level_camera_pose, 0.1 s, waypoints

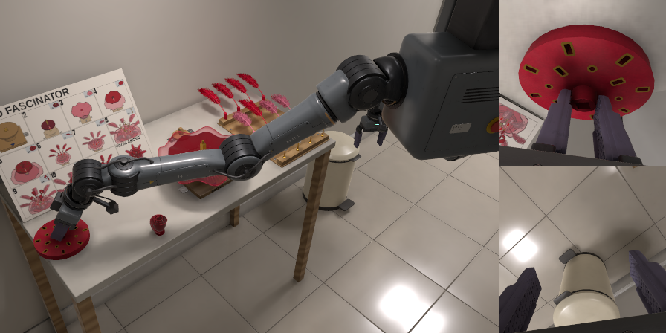R 544 1056 1474, 0 100 0, -97 0 -23, 94. L -436 866 771, -50 87 0, 0 0 -100, 25. Base. Camera 1703, 3 63 77, 100 -5 0
R636764619500600500403500477094 L391717443450587500500500400025 B500500500

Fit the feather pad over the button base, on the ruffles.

R636764618 L391715443450587500500500400015
